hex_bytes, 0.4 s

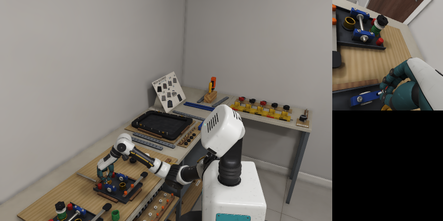R -290 876 1049, 0 100 0, -93 0 -38, 2, tips 14 38 125, 24 56 126, 6 54 126, -10 41 60, -22 40 55. Base. Camera 1773, 1 42 91, 100 -2 0

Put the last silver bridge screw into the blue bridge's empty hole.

7F980482F800800800FFF800800800800800800800800800800800800800800800800800800
